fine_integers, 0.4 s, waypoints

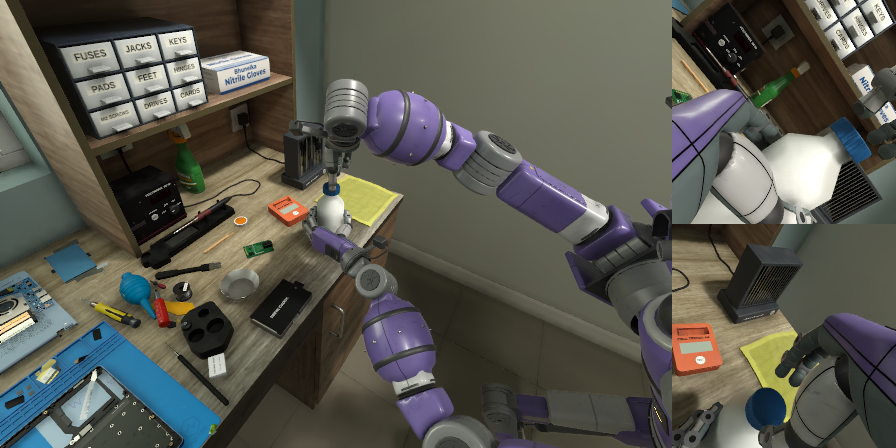R 697 -244 959, 0 -1 -100, 22 -97 1, 48, tips 15 17 124, 24 80 125, 6 80 125, -10 40 65. L 696 -237 865, 20 -98 0, -98 -20 0, 58, tips 15 -12 125, 20 -85 126, 3 -85 125, -13 -85 121. Camera 561 341 1337, 16 -75 -65, -97 -25 6
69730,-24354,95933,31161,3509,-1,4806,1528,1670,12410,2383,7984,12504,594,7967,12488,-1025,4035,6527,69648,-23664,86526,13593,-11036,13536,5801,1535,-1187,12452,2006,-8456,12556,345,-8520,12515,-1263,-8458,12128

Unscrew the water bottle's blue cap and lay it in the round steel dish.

69729,-24357,93933,31176,3510,-3,5082,1520,1365,12452,2383,7984,12604,594,7967,12588,-1043,4048,6594,69643,-23688,86541,13601,-11028,13529,4352,1715,-4237,11862,1994,-6574,12352,395,-7752,12408,-1196,-7919,12082
